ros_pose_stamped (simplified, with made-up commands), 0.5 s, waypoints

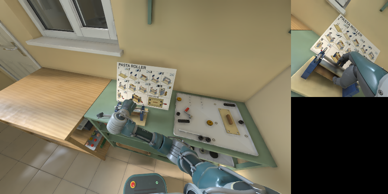R 504 79 89, 37 -9 -93, 90 -23 38, 43, tips 15 18 124, 24 76 125, 6 76 125, -10 41 66, -21 39 60. Base. Head -3 48. Camera 131 -6 621, 66 -4 -75, -6 -100 0
pose: {position: {x: 0.5038, y: 0.0792, z: 0.0891}, orientation: {x: 0.776, y: 0.600, z: 0.122, w: 0.150}}
gripper: {position: 0.0431}
thumb: {thumb_x: 0.0153, thumb_y: 0.0178, thumb_z: 0.1245}
index: {index_x: 0.0238, index_y: 0.0757, index_z: 0.1254}
middle: {middle_x: 0.0064, middle_y: 0.0760, middle_z: 0.1251}
ring: {ring_x: -0.0098, ring_y: 0.0405, ring_z: 0.0656}
little: {little_x: -0.0215, little_y: 0.0387, little_z: 0.0597}
base: {forward: 0.0000, left: 0.0000, turn_left: 0.000}
head: {pan: -0.061, tilt: 0.845}

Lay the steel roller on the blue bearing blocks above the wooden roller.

pose: {position: {x: 0.5083, y: 0.0775, z: 0.1033}, orientation: {x: 0.776, y: 0.600, z: 0.122, w: 0.150}}
gripper: {position: 0.0427}
thumb: {thumb_x: 0.0154, thumb_y: 0.0176, thumb_z: 0.1245}
index: {index_x: 0.0237, index_y: 0.0753, index_z: 0.1250}
middle: {middle_x: 0.0064, middle_y: 0.0762, middle_z: 0.1254}
ring: {ring_x: -0.0098, ring_y: 0.0406, ring_z: 0.0654}
little: {little_x: -0.0213, little_y: 0.0387, little_z: 0.0597}
